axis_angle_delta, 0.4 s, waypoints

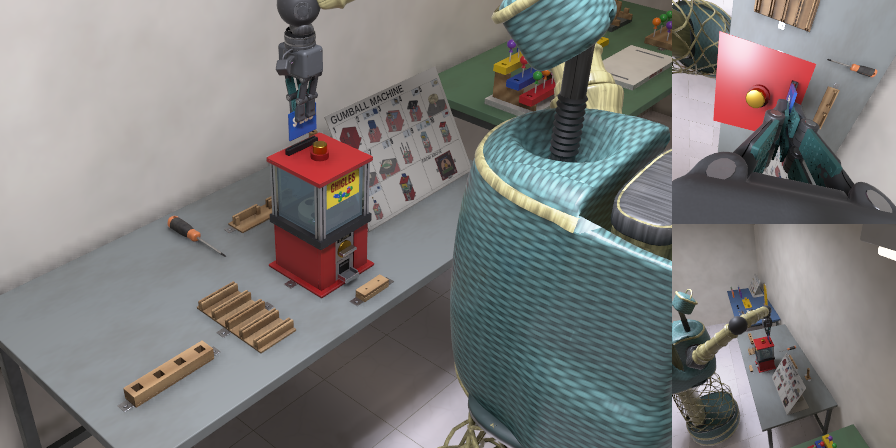R 682 -89 384, -1 0 -100, 100 -6 -1, 2. Base. Camera -442 1127 1191, 54 -64 -55, -76 -65 0

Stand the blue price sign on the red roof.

position: 0.1 -0.1 -1.3; rotation: -0.53 -0.85 -0.08 0.3; gripper: 0.0
base: 0.0 0.0 0.0
